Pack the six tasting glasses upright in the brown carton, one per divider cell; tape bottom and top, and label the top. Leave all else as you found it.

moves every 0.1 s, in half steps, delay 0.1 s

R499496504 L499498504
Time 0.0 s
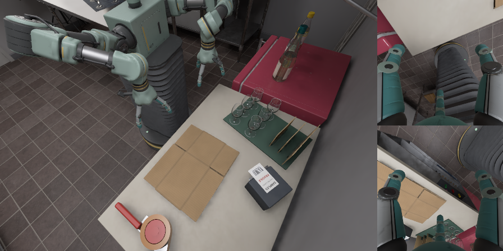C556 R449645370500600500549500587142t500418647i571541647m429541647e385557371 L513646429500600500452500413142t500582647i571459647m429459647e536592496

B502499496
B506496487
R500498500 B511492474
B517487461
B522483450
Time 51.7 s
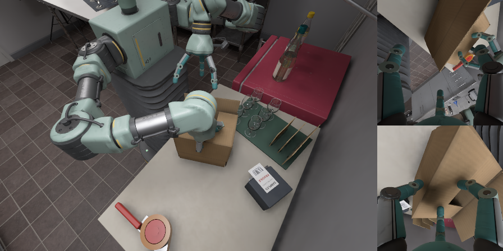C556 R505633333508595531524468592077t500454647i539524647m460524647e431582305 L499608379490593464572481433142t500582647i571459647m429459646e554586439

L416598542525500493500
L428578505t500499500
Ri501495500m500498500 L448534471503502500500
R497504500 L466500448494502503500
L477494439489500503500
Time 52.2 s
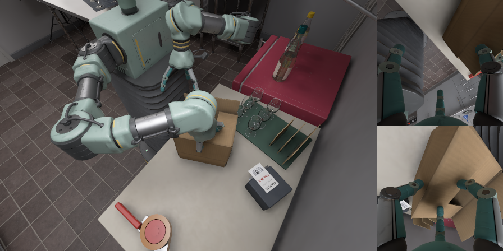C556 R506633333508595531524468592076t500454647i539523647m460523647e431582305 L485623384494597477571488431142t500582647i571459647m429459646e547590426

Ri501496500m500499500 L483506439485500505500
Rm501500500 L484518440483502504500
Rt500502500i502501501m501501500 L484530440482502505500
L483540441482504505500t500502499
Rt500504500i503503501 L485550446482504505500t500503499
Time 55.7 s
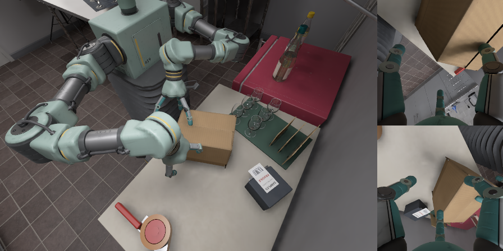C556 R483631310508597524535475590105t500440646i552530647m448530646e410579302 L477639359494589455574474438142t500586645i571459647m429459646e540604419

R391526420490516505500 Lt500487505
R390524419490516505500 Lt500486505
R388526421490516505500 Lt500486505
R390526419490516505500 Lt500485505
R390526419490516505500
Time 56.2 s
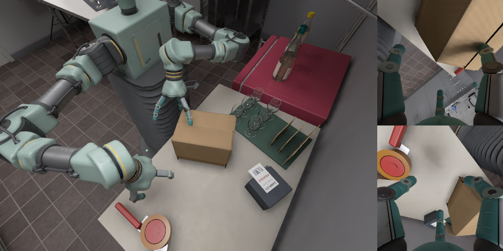C556 R460636293508598516545482587104t500440646i552530647m448530646e390583304 L477639359494589455574474438142t500585646i571459647m429459646e540603419

R390526419490516505500 Lt500484505
R391530420490514505500
R397546426492514506500 Lt500484505
R408566435492512506500 Lt500484505
R433594452493510505500 Lt500483505
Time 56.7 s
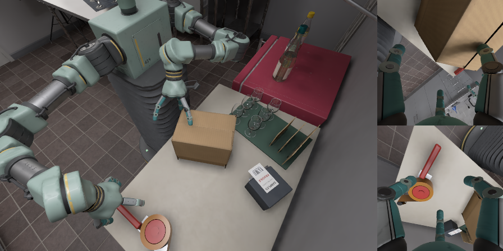C556 R437644276506599510555488583104t500440646i552530647m448530646e375588308 L478639359494589455574474438142t500584646i571459647m429459646e540603419

R456614471
R478628486e504524496 Lt500483506
R490628496e514520491 Lt500482506
R497592500
R500548503
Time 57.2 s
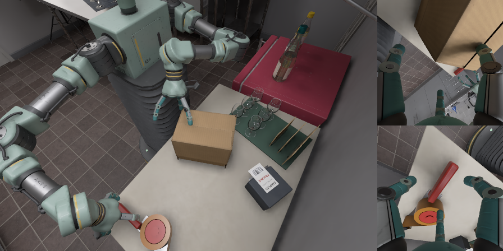C556 R429669271505600508558491581104t500440646i552530647m448530646e372593309 L478638359494589455574474438142t500583647i571459647m429459646e540603419

hold
L499516507
Lt500482505
hold
Rt500521500
Rt500522500
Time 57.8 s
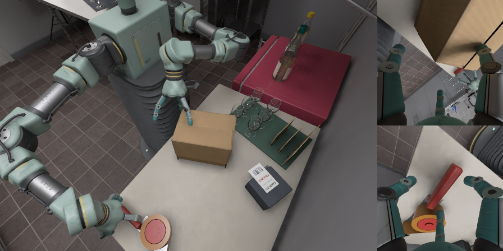C556 R429673271505600507558491581104t500440646i552530647m448530646e373594308 L478638359494589455574473438142t500583647i571459647m429459646e540603419

Rt500521500
Rt500511500
hold
hold
hold
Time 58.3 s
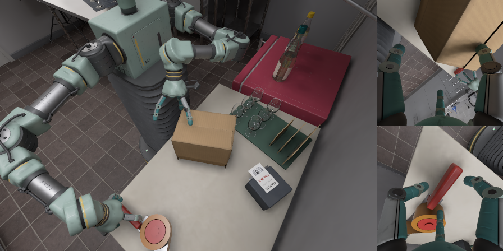C556 R429673271505600507558491581087t500466647i552530647m448530646e373594308 L478638359494589455574473438142t500582647i571459647m429459646e540603419

Lt500482504
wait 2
R499514504500502500500
R497530506 Lt500482505
R497544506
R497544503500502500500
R496536499
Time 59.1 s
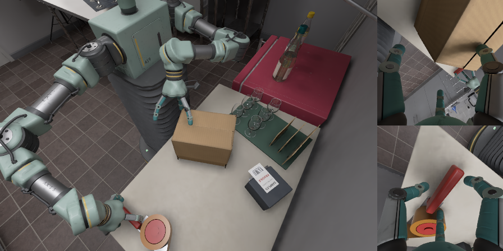C556 R429677271505600507559491580087t500466647i552530647m448530646e374595308 L478639359494589455574473438142t500582646i571459647m429459646e540603419

R493526496 Lt500482506
R496514496
R496506499
hold
hold
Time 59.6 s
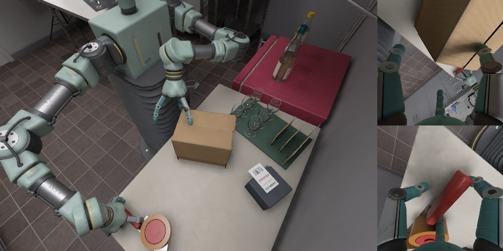C556 R428682270505600507559491580087t500466647i552530647m448530646e375597308 L478638359494589455574473439142t500583647i571459647m429459646e540603419

hold
Rt500510502i498499500m502499500
Rt500517498
Rt500524490
Rt500526486
Rt500524483
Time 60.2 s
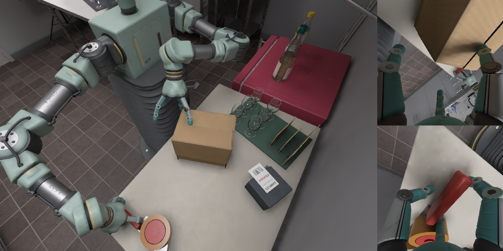C556 R428683270505600507559491580074t500483645i550529647m449529646e375597308 L478638359494589455574473439142t500582647i571459647m429459646e540603419

Rt500519486
Rt500518484i500498500
Rt500518483i500494500m502496501
R501496501t500517482i500489500m502492501 Lt500483505
Rt500516483i499485500m502487501
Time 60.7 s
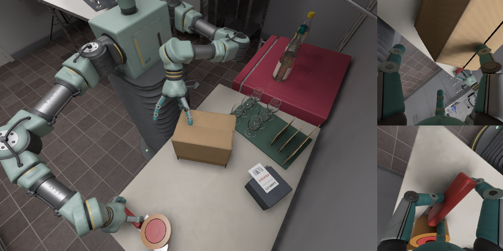C556 R428683270505600507559491580066t500501633i551534646m449534646e375597308 L478638359494589455574473439142t500582647i571459647m429459646e540603419

Ri497483501m503483502
Ri495482501m505482502
hold
hold
R496452504
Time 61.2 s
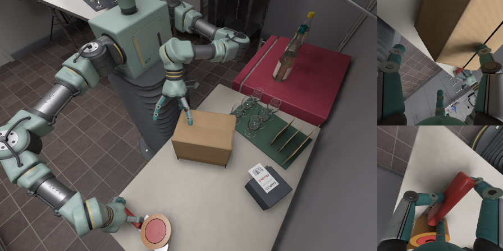C556 R428683270505600507559491580064t500500634i550531647m449531647e375597308 L478638359494589455574473439142t500583647i571459647m429459646e540603419

R493408507
R495372512500502500500
R499358518504502498500
R518362530511506499500
R536370541518510501500
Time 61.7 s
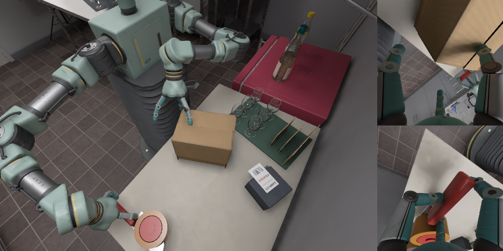C556 R427663272504600509560491579063t500500634i551531647m450531648e370593310 L478638359494589455574473438142t500583647i571459647m429459646e540603419

R556382554527516503500
R567390560533518503500e554464482 Lt500483505
R574398564536520502500e564462480
R575400566536520502500e564462483
R574400567536520502500e566466484 Lt500484505
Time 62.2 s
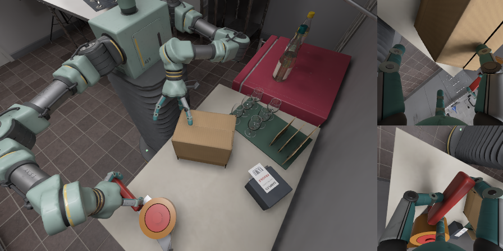C556 R440640284503596529569477568063t500500634i551531647m450531648e378587307 L478638359494589455574473438142t500582647i571459647m429459646e540603419

R574400567536520502500e562468488
R573400566534520501500e560468490
R573402566534520501500
R573402566534520501500
R573402566536520502500
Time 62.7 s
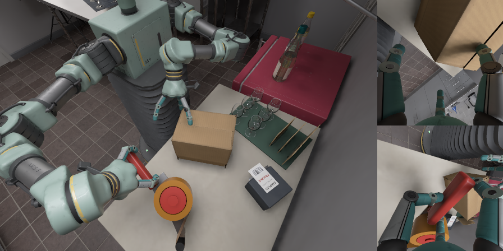C556 R455620298506585552579464549063t500499634i550531647m449530648e391580304 L478638359494589455574473438142t500583647i571459647m429459646e540603419

R573402566536520502500
R571404567536520502500
R571404567536520502500
R571404567534520501500
R573404569534520501500
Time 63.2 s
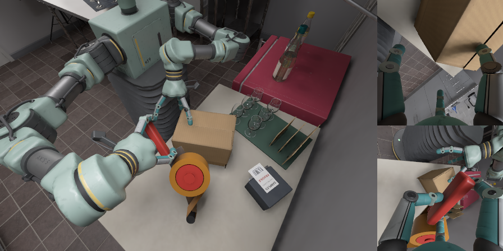C556 R471600312512569571586457527063t500499634i550531647m449530648e403576303 L478638359494589455574473438142t500583647i571459647m429459646e540603419

R573404569534520501500
R573402569536520502500
R573404566536520502500
R581410563537518504500
R591418555540518507500e564496510
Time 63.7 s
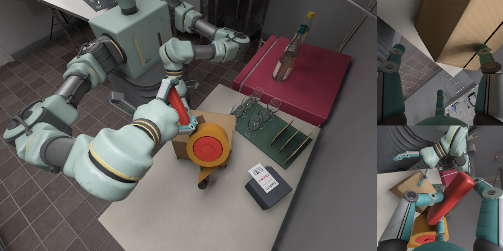C556 R487580325521549584590456503063t500499634i550531647m449529648e413575303 L478638359494589455574473438142t500583647i571459647m429459646e540603419

R605436542543516509500
R619452527546514512500
R629470512549510512500
R632482503549508512500
R623490501544506511500
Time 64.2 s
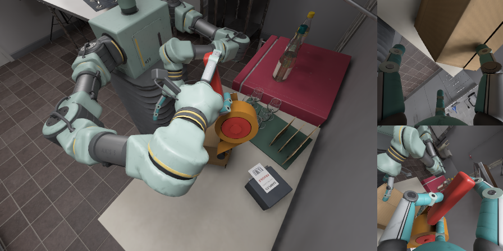C556 R510569332527522594593467481063t500499634i550531647m449529648e431576306 L478638359494589455574473438142t500583647i571459647m429459646e540603419

R612494502539506511500
R597502507532506510500
R580522516525504509500
R558534523516502506500
R532530521
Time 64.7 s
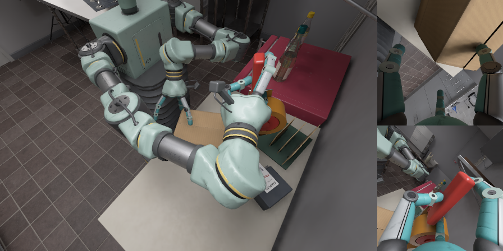C556 R533570332529500596594482471063t500499634i550531647m449530648e458580317 L478638359494589455574473438142t500583647i571459647m429459646e540603418

hold
hold
R495498506499502499500 Lt500485504
hold
hold
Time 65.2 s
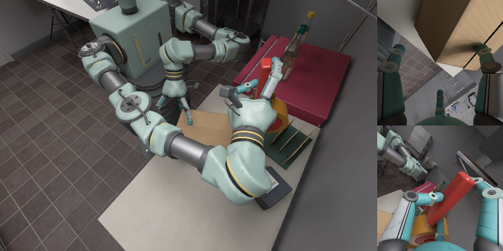C556 R536573333530498595594483470063t500499634i550531647m449530648e463583320 L478639359494589455574473438142t500583646i571459647m429459646e540603418

Lt500484505
R496498507500500497500
R496524507498502496500
R496556507498504493500
R490568508
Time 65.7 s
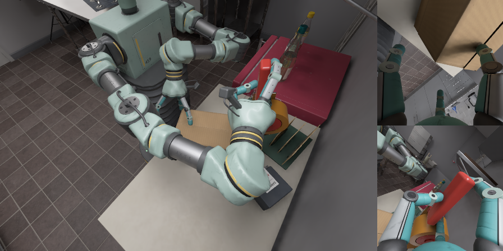C556 R536575333530498595594482470063t500499634i550531647m449530648e462584319 L478639359494589455574473438142t500583646i571459647m429459646e540603418

R483556506
R474532508
R465514512
R455504514
R447502517
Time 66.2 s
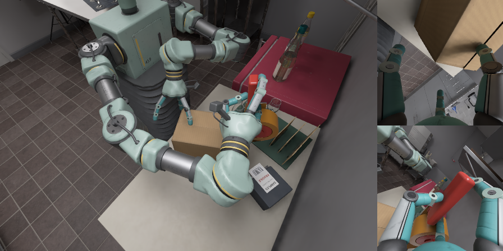C556 R532584334532498595593481469063t500499634i550531647m449530648e453592313 L478639359494589455574473438142t500583646i571459647m429459646e540603418

R446500515
R447498514
R460492512i500500499m499494498
R476486508i499502499m495490498 Lt500483505
R489476506i498504499m494489498
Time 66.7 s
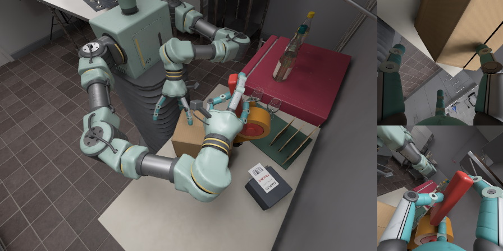C556 R523585336532498595592478468066t500501633i551529646m451538646e439595307 L478639359494589455574473438142t500583646i571459647m429459646e540603418

R494468503i497499500m500486500
R496470504i496494501m505483501
Ri496489502m508481502
hold
hold
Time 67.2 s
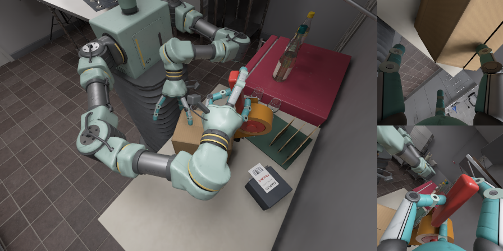C556 R522581336532498595592478469070t500505629i551533646m451541644e438593306 L478639359494589455574473438142t500583646i571459647m429459646e540603418

Ri499494500m501485504
Ri498491499
R509496508498496509500i498489499m501485504
R541498518489490515500i497486499m504483503
R568498526483484519500i496484500m507482503 Lt500483506
R572492522485486516500i494482500m510480501
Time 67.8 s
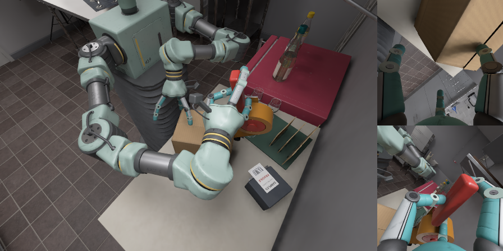C556 R524581337530500595593480471071t500505630i551532646m450541646e441591308 L478639359494589455574473439142t500583646i571459647m429459646e540603418

R559478513
R531460504
R509446502 Lt500484505
R487446502
R475458504 Lt500485504
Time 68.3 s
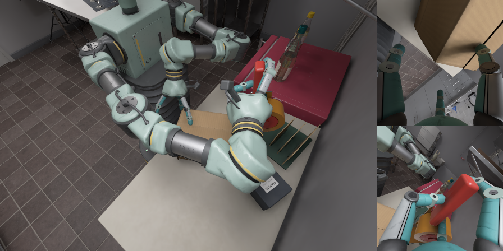C556 R535577339524508597596486478067t500503630i551531646m451537646e461582319 L478638359494589455574473438142t500582647i571459647m429459646e540603418

R465474506
R462486506
R471494506
R482496505
Lt500485505
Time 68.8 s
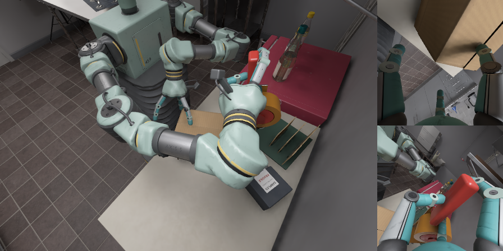C556 R529571339524508597596486478067t500503630i551531646m451537646e454581314 L478638359494589455574473438142t500583647i571459647m429459646e540603418

hold
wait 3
R497498506
hold
hold
hold
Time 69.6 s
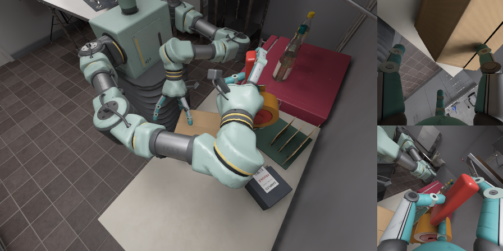C556 R528571339524508597596486478067t500503630i551531646m451537646e453581314 L478638359494589455574473438142t500583647i571459647m429459646e540603418

R471504511495502490500 Lt500485504
R448512515491502483500
R446518515492502485500
R464518510
R483518506
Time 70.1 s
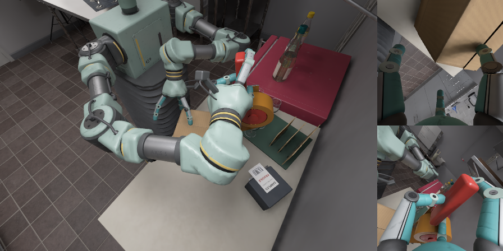C556 R523573341525510596595479477067t500503630i551532646m451537646e443584309 L478639359494589455574473438142t500583646i571459647m429459646e540603418

R495514506498500496500
R495510506 Lt500484505
R492506506
R476506508
R459506509499500499500 Lt500484505
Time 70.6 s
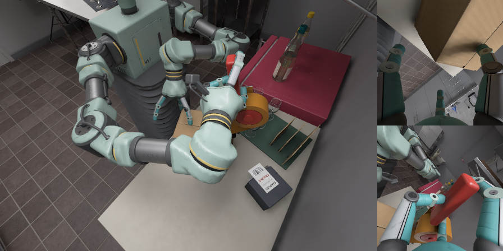C556 R520575342526510596594476477067t500503630i551531646m451537646e440585307 L478639359494589455574474438142t500583646i571459647m429459646e540603418

R441506514500500497500
R430504515500500497500 L499510504t500483505
R431504516 L496490499
R436504515499500499500 L494470500509498508500
R448504512 L498462520t500485505
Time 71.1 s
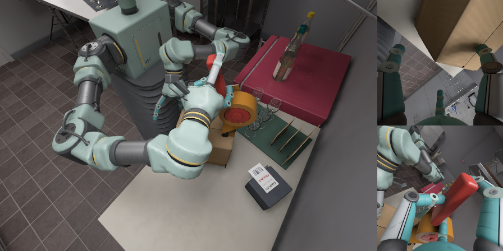C556 R509576344526510596594474477067t500503630i552530646m452539646e427588303 L478638359494589456574474438142t500582647i571459647m429459646e540603418

R457502512500500500500 L504466547
R465502512 L510482566t500503500
R469502513 L513502569t500512496
R471502511 L510522549t500513495
R468502511500500500500 L506536527t500509496
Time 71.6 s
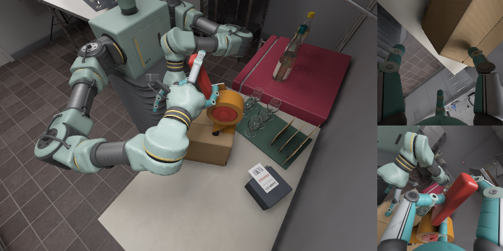C556 R500577345527510596593472477067t500503630i552529646m453540646e417589302 L478634367492590458575478438142t500572650i571459647m429459646e543600422

R462502509 L500536508
R452502511 L499530504t500502500
R440504513500498500500
R429504516500498497500 L503518503
R423504517 Lt500495502
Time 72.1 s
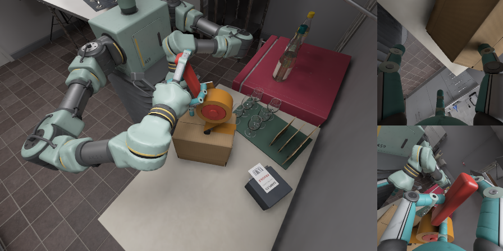C556 R491577348527510596593470478067t500503630i552529646m453540646e409590301 L478638370493590456575476438142t500586645i571459647m429459646e544603424

R419504518500500497500 Lt500493503
R417504520 Lt500492503
R416504518500500497500 Lt500492504
R415504520 Lt500491504
R419502518501500499500i496500501m498487501 Lt500491504
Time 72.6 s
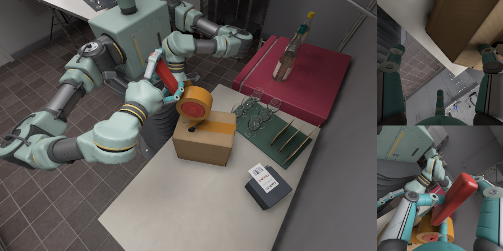C556 R474578351527510596592466478067t500503630i552529646m453540646e391591303 L479639370494589455574474438142t500586645i571459647m429459646e544603424

R444502514i495500502m500485501 Lt500490504
R471500509i493499502m503484501 Lt500490504
R492502503500498503500i492494502m506482501 Lt500489504
Ri491489501m509480501 Lt500488504
Ri492485500m510480501
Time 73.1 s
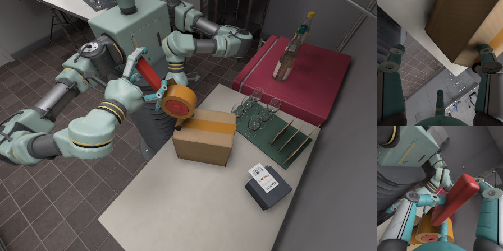C556 R463578353527510596591464478070t500505629i550534647m452540645e380592306 L479639370494589455574474438142t500585646i571459647m429459646e545603424

Lt500488504
R493494505501500499500
R478482507500500492500i501495499m498487501 Lt500488504
R445484513498500479500i502493498m501485502
R405500522494500462500i503488498m503484502 Lt500488504
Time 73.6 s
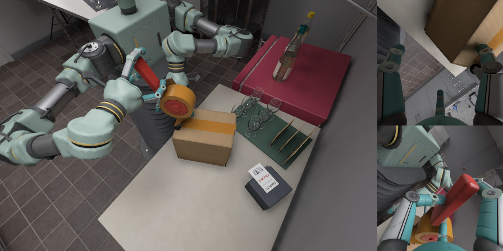C556 R462578354527510596590463479067t500504630i549533647m451538646e379592306 L479638370494589455574473438142t500583646i571459647m429459646e545603424

R375528527490500448500i502487499m506482502 Lt500488504
R364554528487500437500i501486500m507481501 Lt500488504
R370578528485500433500i499485501m509480500e363492589 Lt500487504
R381596524485500430500e380494591
R395614521484498429500
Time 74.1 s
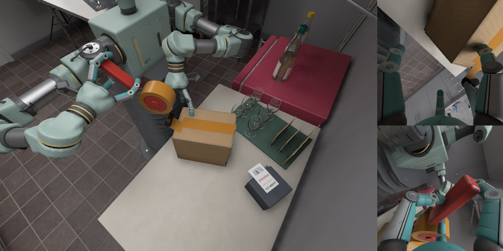C556 R438585358530506595572433481066t500503630i548535645m451535647e353591320 L479638370494589455574473439142t500583646i571459647m429459646e545603424

R409626517484498429500 Lt500486505
R424634515485498430500
R440636513485498433500 Lt500486505
R459628509486498441500e501514496
R475614507486498447500e515516481 Lt500485504
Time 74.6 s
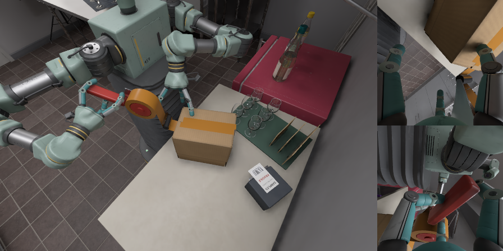C556 R420611361532500595532406489065t500502631i548535646m451533647e339590333 L479638370494589455574473439142t500583646i571459647m429459646e545603424

R490588505488498460500e521518473
R500560503491500471500
R506534503493500481500
hold
hold
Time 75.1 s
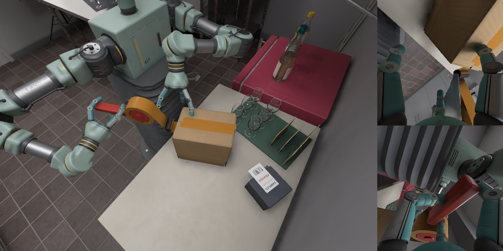C556 R417629362532497595507400495065t500502631i548535646m451533647e343593329 L479638370495589454574473439142t500582646i571459647m429459646e545603424

R500498503 Lt500485505
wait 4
R501494501
R504494501
hold
hold
